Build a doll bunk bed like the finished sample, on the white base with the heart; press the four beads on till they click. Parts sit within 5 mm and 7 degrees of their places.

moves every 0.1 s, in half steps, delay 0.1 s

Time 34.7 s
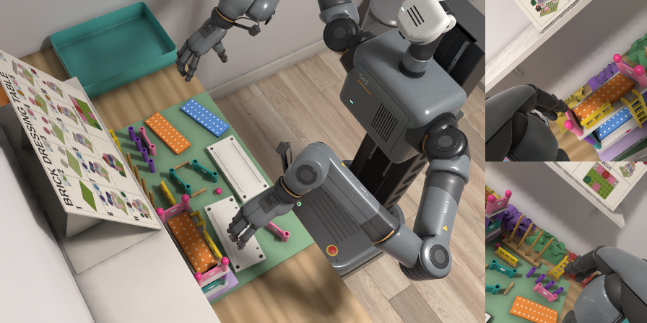C560 R492770479501600500414501448096t517487622i529606624m506607625r482607621e563730567 L525777369501600500586499552096t517513622i529394623m506393625r482393621e620770346

hold
R500496500 L500496500
R500488500e500490500 L500488500e500490500
R500478500e500476500 L500478500e500478500
R502468500e500466500 L500468500e502468500
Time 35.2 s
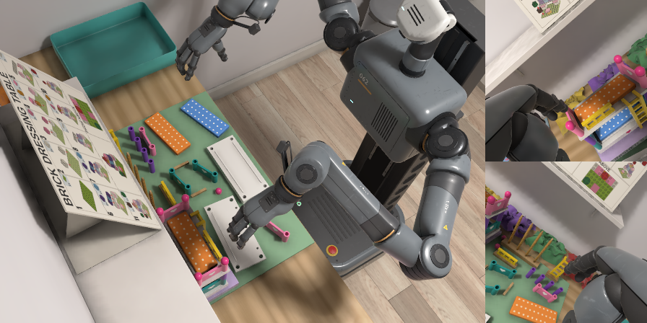C560 R491768479501600500414501448096t517487622i529606624m506607625r482607621e563728567 L525774369501600500586499552096t517513622i529394623m506393625r482393621e620767346

R502460500e500460500 L502460502e500460500
R500452500e500458500 L502452502e498454500
R500448500e498460500 L500446500e496454501
R500452500e498462500 L500452500e498456500
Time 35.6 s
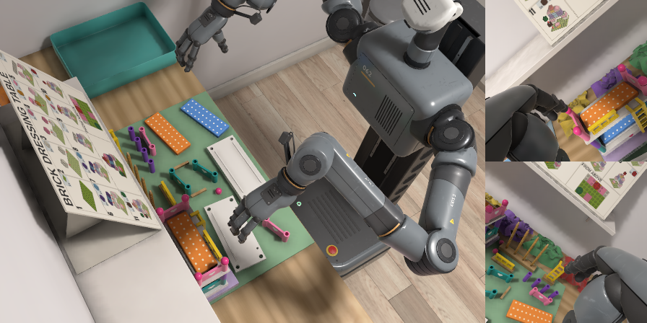C560 R492759479501600500414501448096t517487622i529606624m506607625r482607621e563721567 L525766369501600500586499552096t517513622i529394623m506393625r482393621e620760346

R500460500e500460500 L500462500e500460500
R500464500e500460500 L500464500e502462500
R500460500e500460500 L500460500e500460500
R500460500e500460500 L500460500e500460500
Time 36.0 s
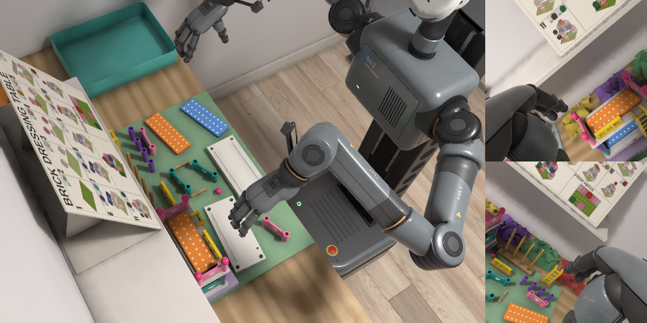C560 R492749479501600500414501448096t517487622i529606624m506607625r482607621e563711567 L525756369501600500586499551096t517513622i529394623m506393625r482393621e619749346

R500458500e500460500 L500460500e500460500
R500460500e500460500 L500460500e500462500
R500462500e500460500 L500462500e500462500
R500460500e500460500 L500460500e500460500
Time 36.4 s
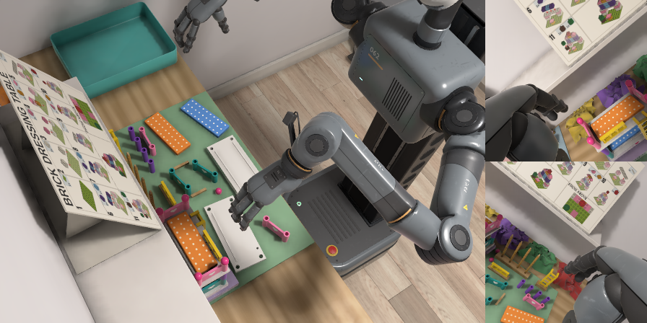C560 R491740479501600500414501448096t517487622i529606624m506607625r482607621e563702567 L525747369501600500586499552096t517513622i529394623m506393625r482393621e619740346

R502462500e502460500 L502462500e502460500
R502460500e500462500 L502460500e500462500
R500462500e500462500 L500462500e500462500
R500462500e500462500 L500462500e500462500
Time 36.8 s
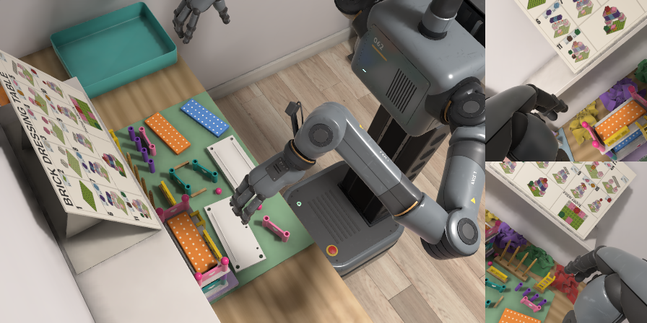C560 R492733479501600500414501448096t517487622i529606623m506607625r482607621e563696567 L525739369501600500586499552096t517513622i529394623m506393625r482393621e619734346

R500464500e500462500 L500464500e500462500
R500462500e500462500 L500462500e500462500
R500462500e500462500 L500462500e500462500
R500462502e500462500 L500462500e500462500
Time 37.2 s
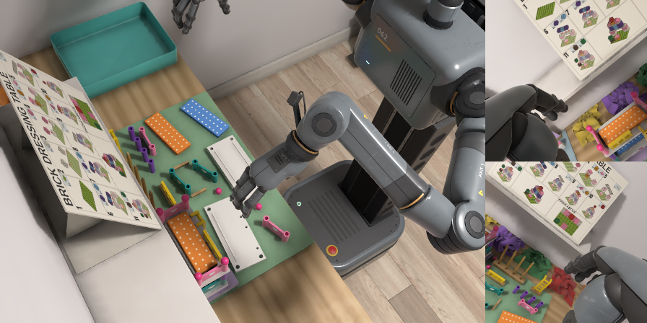C560 R492725479501600500414501448096t517487622i529606624m506607625r482607621e563687567 L525731369501600500586499552096t517513622i529394623m506393625r482393621e619726346

R500462502e500460502 L500462500e500462500
R500468500e502456500 L500468500e504462499
R502478500e502462500 L502478500e504470499
R502488500e502480500 L502488500
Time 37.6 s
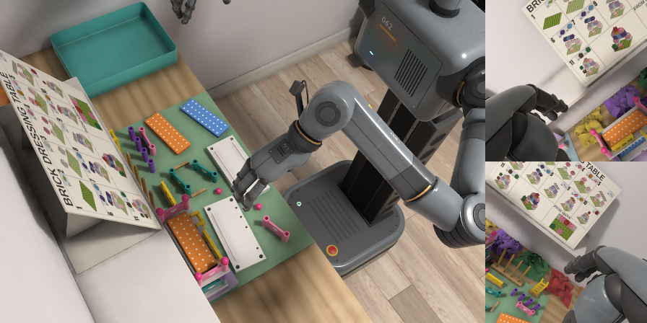C560 R491717479501600500414501448096t517487622i529606623m506607625r482607621e563679567 L525724369501600500586499552096t517513622i529394623m506393625r482393621e620717346

hold
hold
L498498500
hold
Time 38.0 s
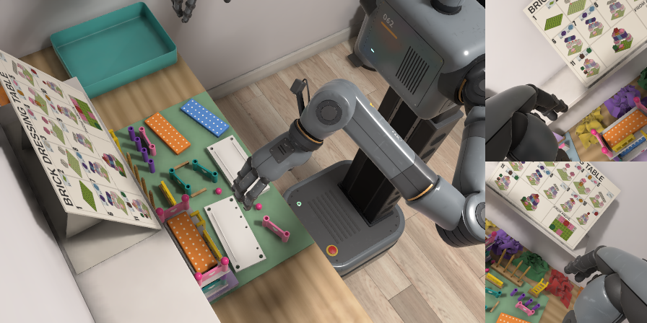C560 R492716479501600500414501448096t517487622i529606623m506607625r482607621e563676567 L525723369501600500586499552096t517513622i529394623m506393625r482393621e620716346

hold
B500500498
B500500492
B500500483
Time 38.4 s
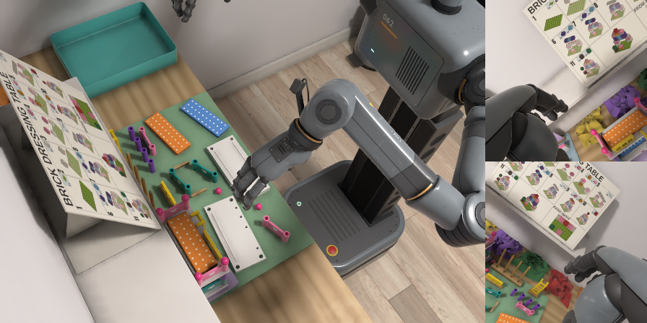C560 R492716479501600500414501449096t517487622i529606623m506607625r482607621e563676567 L525723369501600500586499551096t517513622i529394623m506393625r482393621e620716346

B500500473
R499500504 L499498504 B500500465
B500500458
R501500504 B500500452
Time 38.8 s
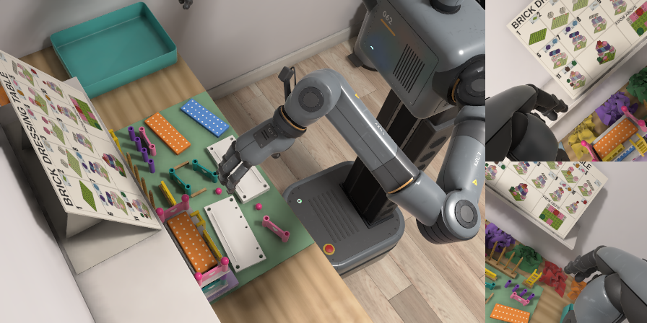C560 R493716494501600500409501458096t517487622i529606623m506607625r482607621e573676574 L515723381501600500591499542096t517513622i529394623m506393625r482393621e607716348

L500500502 B500500446
B500500440
R500498502 B500500434
L498498502 B500500429
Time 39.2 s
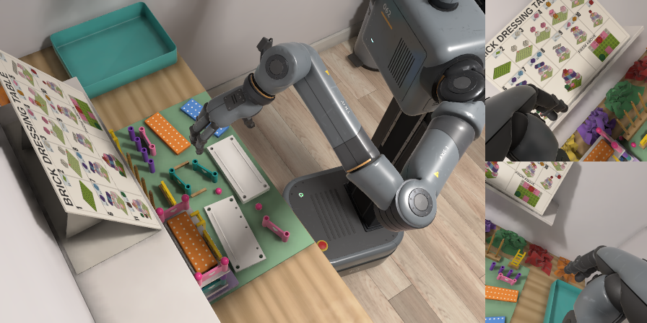C560 R499716518501600500403501474096t517487622i529606623m506607625r482607621e593676583 L501723403501600500597499526096t517513622i529394623m506393625r482393621e585716355

B500500424
B500500421
R502500502 B500500418
L502500500 B500500416
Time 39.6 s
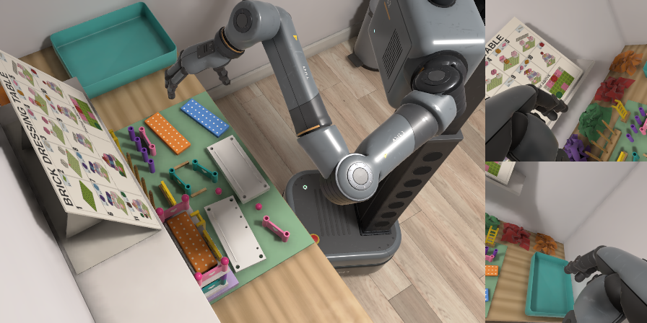C560 R511716545501600500400501494096t517487622i529606623m506607625r482607621e612676589 L489723432501600500600499506096t517513622i529394623m506393625r482393621e566716366

B500500415
B500500416
B500500417
B500500418
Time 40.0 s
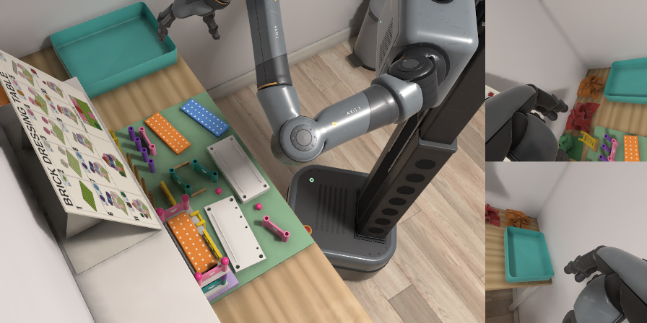C560 R533716574501600500402501519096t517487622i529606623m506607625r482607621e642676590 L484723470501600499598499481096t517513622i529394623m506393625r482393621e541716386

B500500420
B500500424
B500500428
B500500433
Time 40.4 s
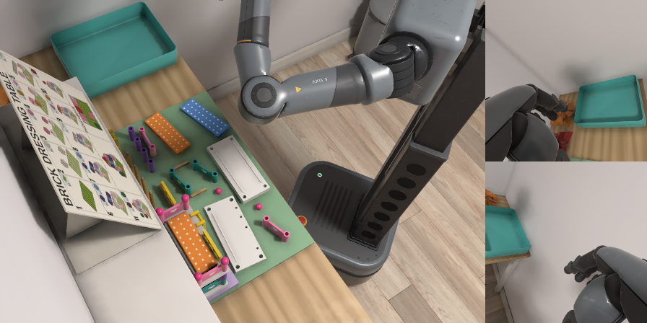C560 R560716595501600499409501541096t517487622i529606623m506607625r482607621e670676585 L488723505501600499591499458096t517513622i529394623m506393625r482393621e524716411

B500500439
R498500498 B500500446
B500500452
B500500459
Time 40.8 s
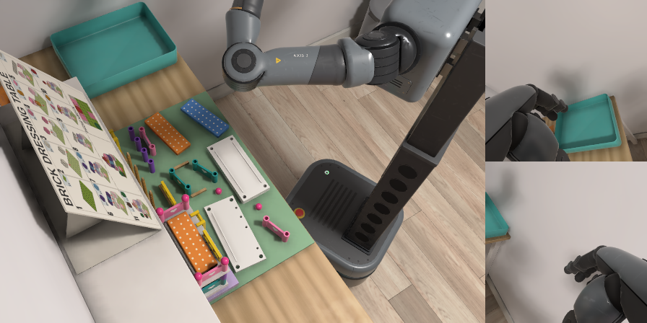C560 R585717607501600499419501558096t517487622i529606623m506607625r482607621e694676575 L497723533500600499581499442096t517513622i529394623m506393625r482393621e513716437

R500498498 L499500496 B500500466
B500500475
R497498496 B500500483
L497500496 B500500491
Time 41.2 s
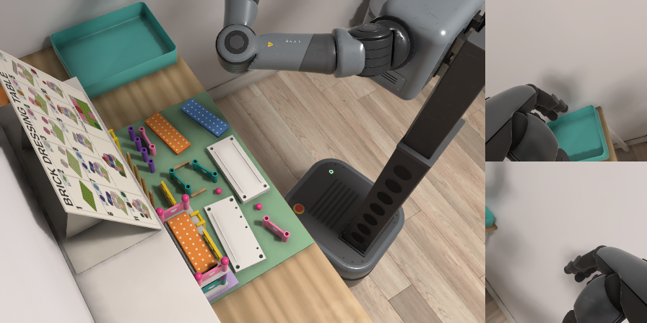C560 R596716611500600499424501565096t517487622i529606623m506607625r482607621e702676570 L503723544500600499576499435096t517513622i529394623m506393625r482393621e510716447

B504500497
B515500500
B530500501
B543500500
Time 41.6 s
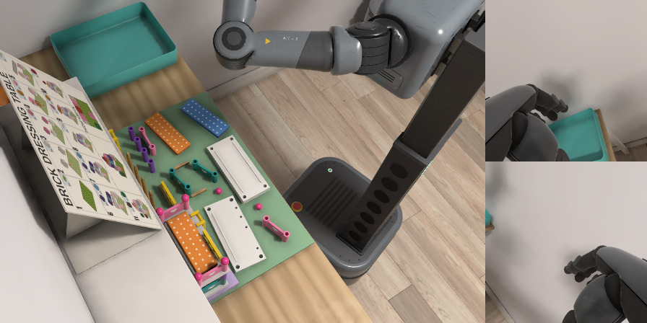C560 R595715612500600500424500565096t517487622i529606623m506607625r482607621e701676572 L501722546500600500576500435096t517513622i529394623m506393625r482393621e508716449

L486508513 B551500500
R488506511 B553500500
B549500500
B539500500
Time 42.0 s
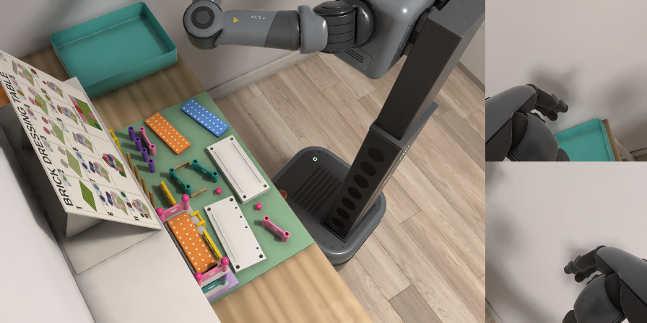C560 R574717630501600499424501565096t517487622i529606623m506607625r482607621e681676589 L480724564501600499576498435096t517513622i529394623m506393625r482393621e489716466

B525500500
hold
B501500505
B499500512
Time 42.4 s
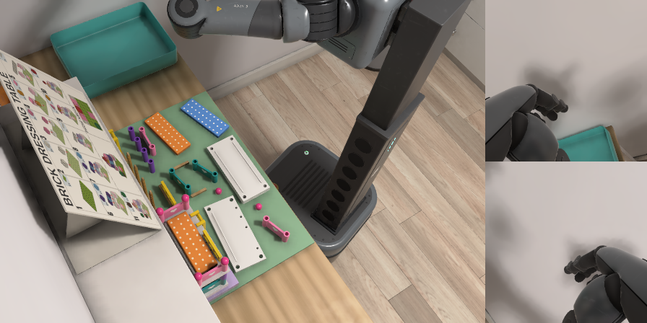C560 R569717634501600499424501565096t517487622i529606623m506607625r482607621e676676593 L475724568501600499576499435096t517513622i529394623m506393625r482393621e484716470

B499500522
B500500531
R490502502 L492504500 B500500539
B500500546
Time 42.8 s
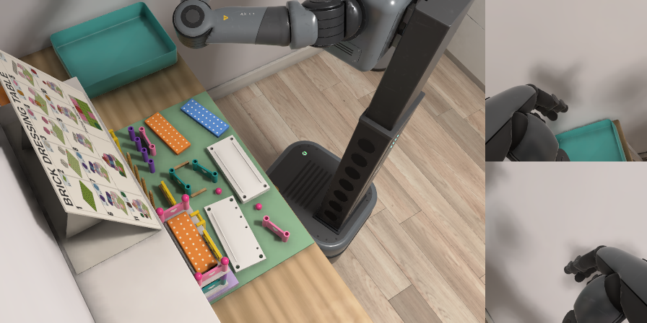C560 R561716630500600499420501560096t517487622i529606623m506607625r482607621e671676596 L472723558500600499580499440096t517513622i529394623m506393625r482393621e486716463

B500500553
B500500558
L501498496 B500500564
R498500498 B500500569
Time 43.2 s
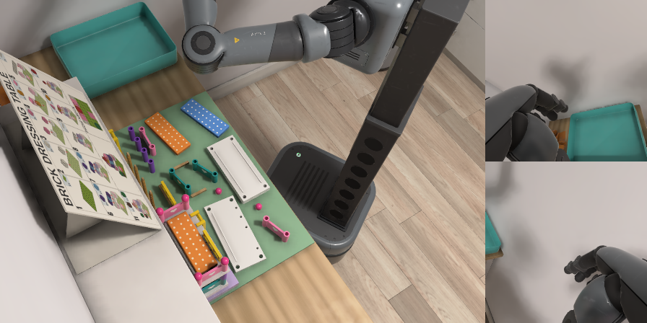C560 R537716619501600500410501544096t517487622i529606623m506607625r482607621e649676607 L463723530501600499590499456096t517513622i529394623m506393625r482393621e495716439

B500500574
B500500578
B500500581
B500500583
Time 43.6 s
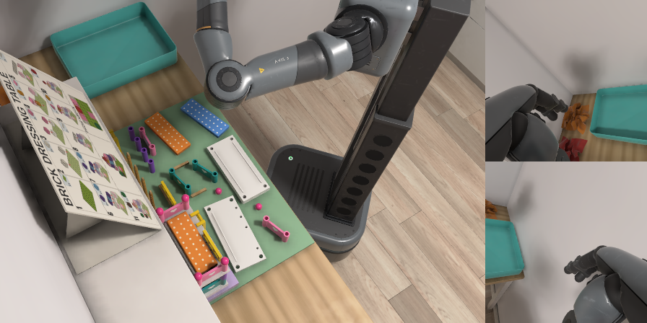C560 R513716602501600500403501525096t517487622i529606623m506607625r482607621e629676612 L458723501501600499597499475096t517513622i529394623m506393625r482393621e506716420

B500500584
B500500584
L500500500 B500500584
B500500582
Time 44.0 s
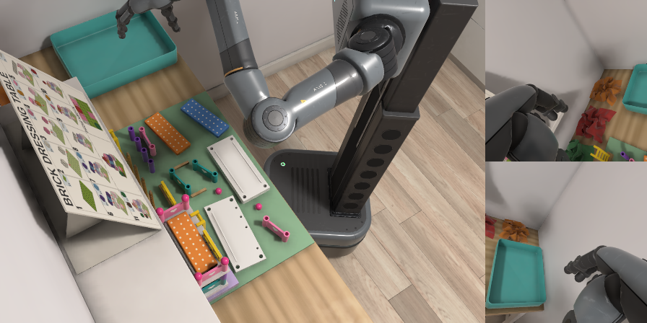C560 R487716571501600500400501497096t517487622i529606623m506607625r482607621e592677613 L462723458501600500600499503096t517513622i529394623m506393625r482393621e534716392

B500500579
R502500500 B500500576
B500500572
B500500567
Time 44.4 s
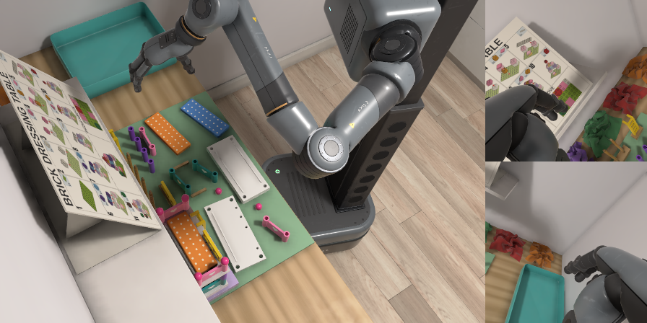C560 R473716541501600500403501475096t517487622i529606623m506607625r482607621e566677606 L475723426501600500597499525096t517513622i529394623m506393625r482393621e559716377

B500500561
B500500555
L500500502 B500500548
B500500541
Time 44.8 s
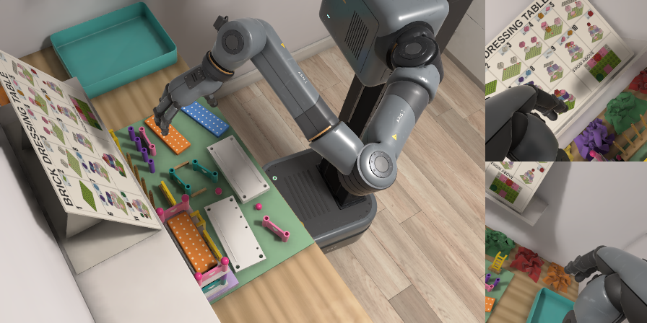C560 R467716517501600500409501459096t517487622i529606623m506607625r482607621e548677597 L488723404501600500591499541096t517513622i529394623m506393625r482393621e580716371

R501500504 B500500533
L499498504 B500500525
B500500517
R501498504 B500500508
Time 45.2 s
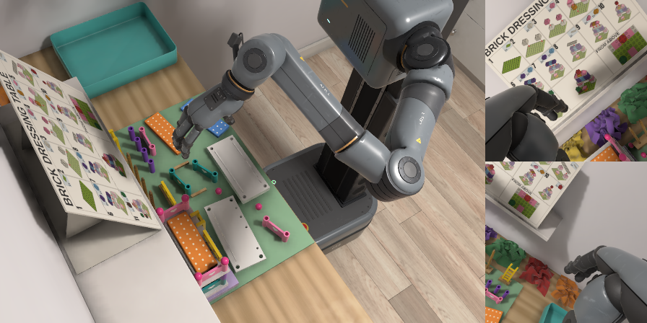C560 R466716506501600501413501451096t517487622i529606623m506607625r482607621e540676592 L496723395501600500587499549096t517513622i529394623m506393625r482393621e590716369

L498500502
R500500502
hold
hold
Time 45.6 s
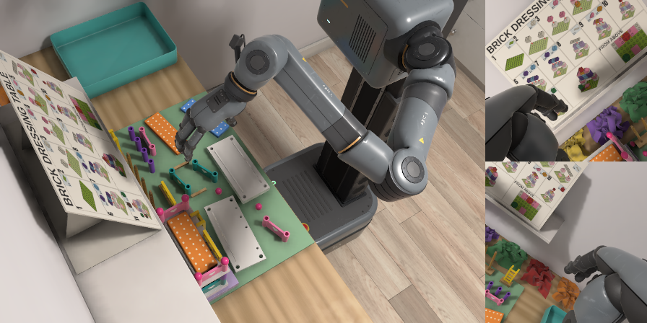C560 R466716506501600500413501451096t517487622i529606623m506607625r482607621e540676591 L496723395501600500587499549096t517513622i529394623m506393625r482393621e590716369

hold
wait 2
Rr501490501
Rr504458495
Rr505437468
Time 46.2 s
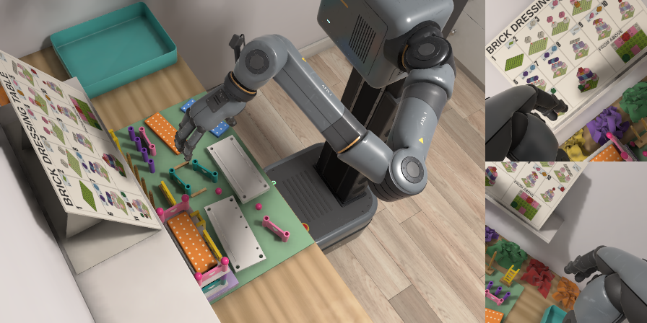C560 R466716506501600500413501451096t517487622i529606623m506607625r482605621e540676591 L496723395501600500587499549096t517513622i529394623m506393625r482393621e590716369

Rr504449449
Rr501477454
hold
Rr500500492
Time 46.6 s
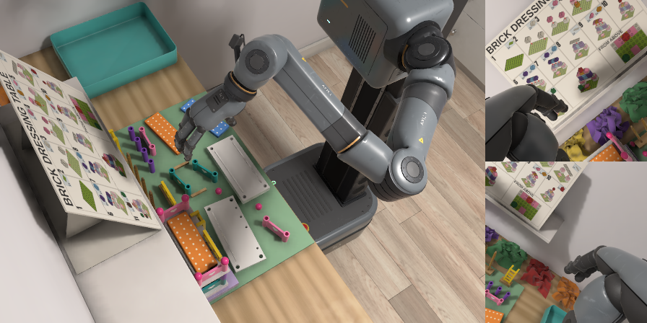C560 R466716506501600500413501451096t517487622i529606623m506607625r487540571e540676591 L496723395501600500587499549096t517513622i529394623m506393625r482393621e590716369

hold
R500502500
R499508496502498500500
R496518491504494499500
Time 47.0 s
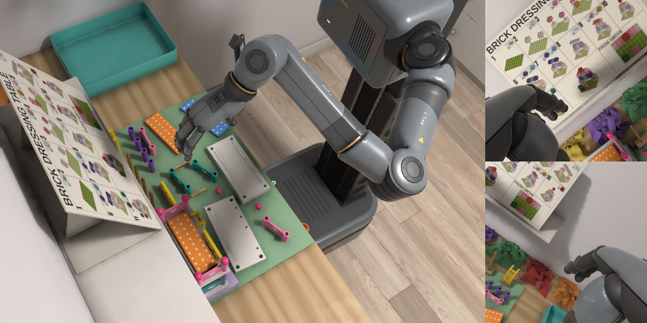C560 R466717506501600500413501451096t517487622i529606623m506607625r487540567e540676591 L496723395501600500587499549096t517513622i529394623m506393625r482393621e590716369

R495528485504490499500
R492542481506486499500
R493554477508482498500
R494566471508478498500
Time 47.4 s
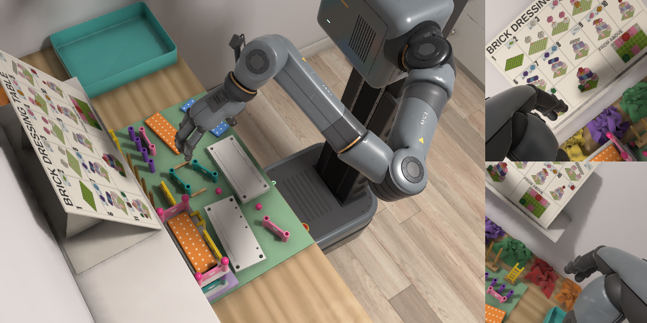C560 R465722503501600504416503445096t517487622i529606623m506607625r487540567e534679591 L496723395501600500587499549096t517513622i529394623m506393625r482393621e590716369

R497576466506476499500
R501584463505474497500e447560490
R505592462504472497500e447578488
R509598462502474498500e453594491
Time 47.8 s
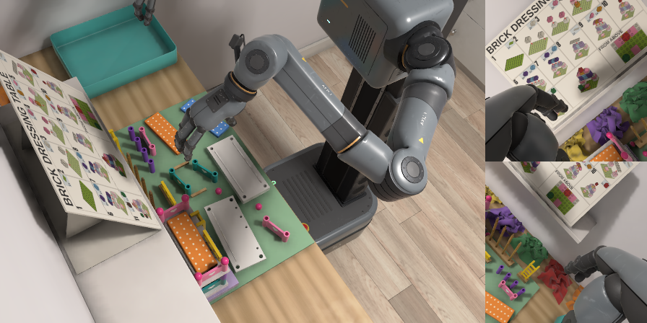C560 R464738496502600509428508431096t517487622i529606623m506607625r487540567e523690589 L496723395501600500587499549096t517513622i529394623m506393625r482393621e590716369

R515602460498474498500e463602489
R521602461496474501500e478608490 Le500500500
R526602466494478501500e492616491
R533600469492482500500e509626492
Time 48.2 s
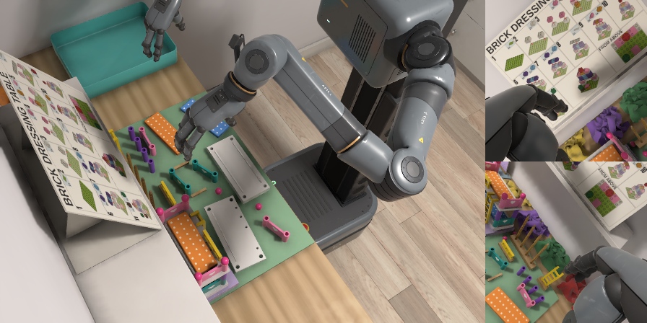C560 R467760488502600509443508418096t517487622i529606623m506607625r487540567e515712587 L496723395501600500587499549096t517513622i529394623m506393625r482393621e590716369

R534596475490486500500e527628491
R535592481490490500500e543626489
R536588487490494502500e559620488
R537582493490500502500e575614487
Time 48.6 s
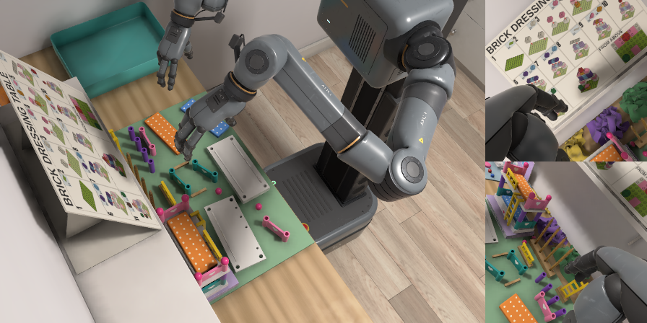C560 R474781482501600502452503412096t517487622i529606623m506607625r487540567e520739585 L496723395501600500587499549096t517513622i529394623m506393625r482393621e590716369

R537576501490504502500e587602485
R535570509494506501500e593588484
R532564516496510503500e596574481
R531558520498512502500e596560479
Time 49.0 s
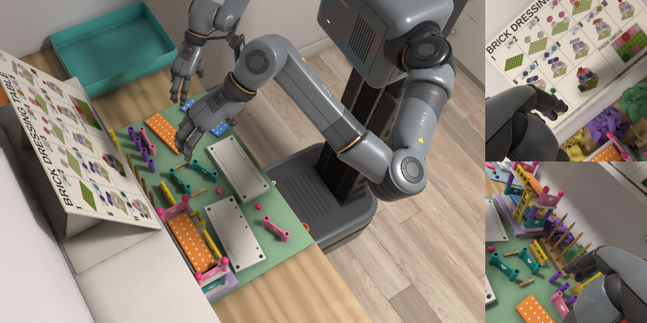C560 R482798482500600496450496413096t517487622i529606623m506607625r487540567e538761581 L496723395501600500587499549096t517513622i529394623m506393625r482393621e590716369

R529552523500512500500e593550477
R525546526502512500500e587538475
R524542526504512501500e579528476
R521534524504510501500e567520479
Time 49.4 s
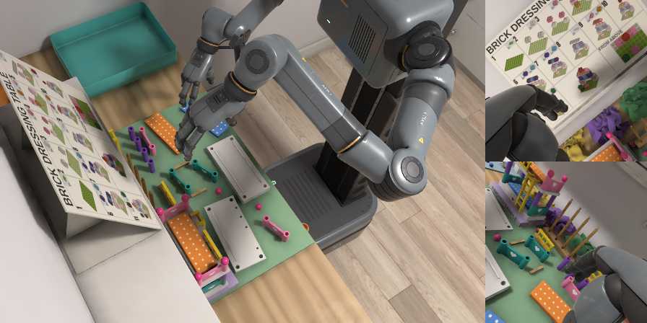C560 R488810488499600495442496419096t517487622i529606623m506607625r487540567e562773575 L496723395501600500587499549096t517513622i529394623m506393625r482393621e590716369

R519528523504510499500e554514483
R514520518504508499500e540508486
R509514513e528504488
R505508507502502500500e515502495
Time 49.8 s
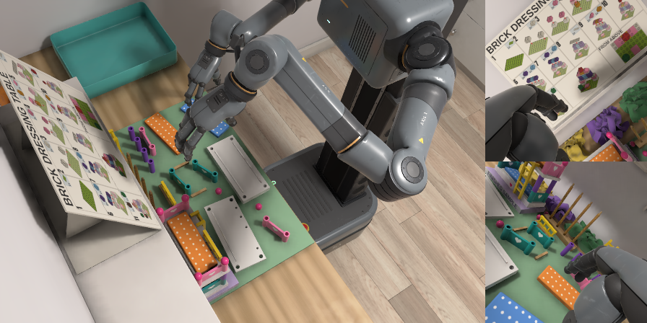C560 R492816492499600498437498423096t517487622i529606623m506607625r487540567e572776572 L496723395501600500587499549096t517513622i529394623m506393625r482393621e590716369

hold
hold
R495504507t500501500i500499500m500499500 L512502498498504502500
R493512514t500506502i499494501m500493500 L526510495498510502500
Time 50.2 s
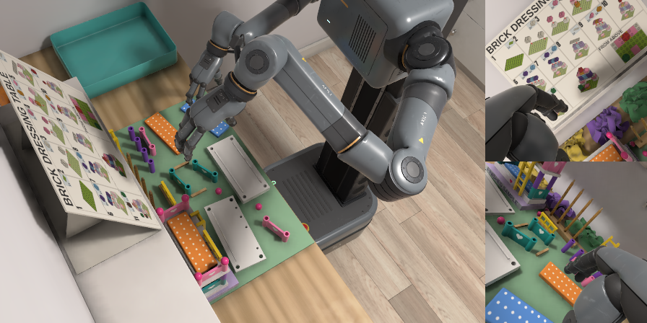C560 R492817493499600499436498423096t517487622i529606624m506607625r487540567e572775572 L496723395501600500587499549096t517513622i529394623m506393625r482393621e591716368

R492530520t500512502i499489501m500488500 L541524492499518504500
R490542520t500514502i499488501m500488500 L551536490497522507500
R491544518t500507500i499495500m500495500 L560550486497526507500
R494538511i500496500m500495500 L568560484497532507500
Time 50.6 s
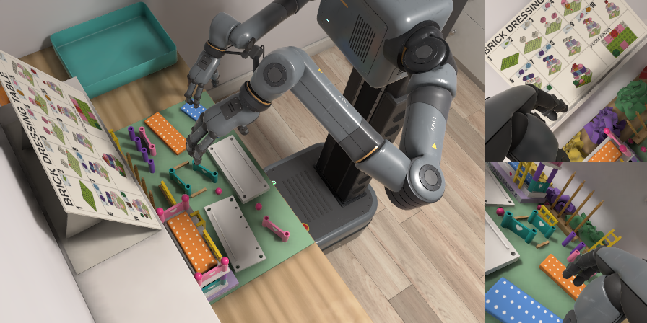C560 R490824497499600499436499423078t517500624i528594625m506595625r487540567e573775574 L505729393496600498593504536096t517513622i529394623m506393625r482393621e607721365

R497524507t500502499 L570564484498534509500
Rt500508501i500495501m500495500r500500499 L571564486498534511500
Rt500501500i500499500m500499500 L569566486498532509500
Rt500499500 L567566487500532508500
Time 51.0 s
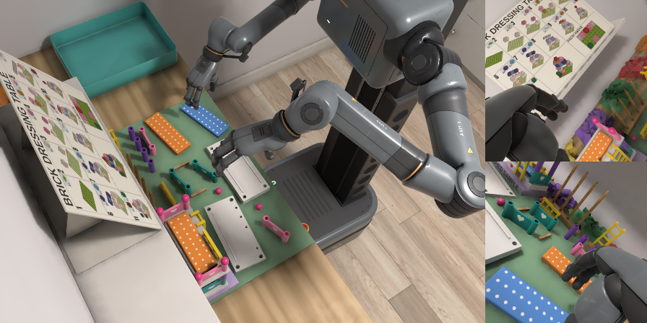C560 R489828498499600499436498423069t517505624i527590625m506590625r487540567e573775574 L520743389488599498599512511096t517513622i529394623m506393625r482393621e636723367

L565566487502532508500e605514538
L565568487502532508500e591536545
L564570483502532508500
L566572481502532508500
